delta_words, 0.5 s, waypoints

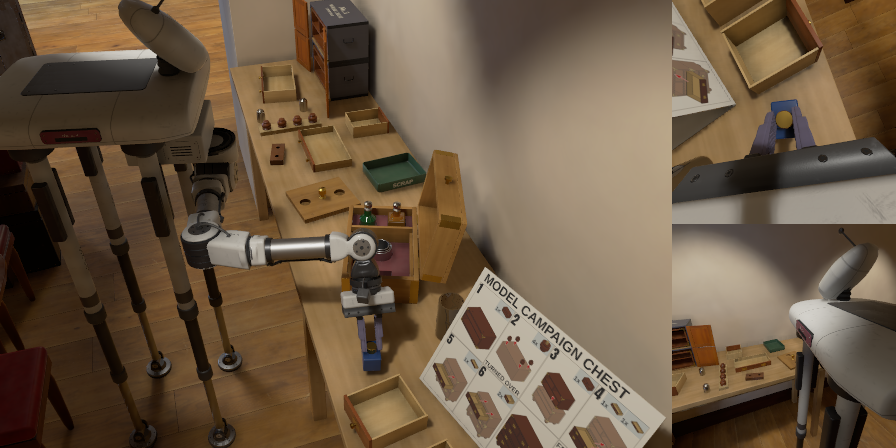R 49 1037 885, 7 86 -51, -99 -1 -14, 23. Base. Camera 1115, -2 62 79, 100 3 0

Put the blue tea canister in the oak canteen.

R right 13 up 79 away 73 ccw 24 close 22 B500500500
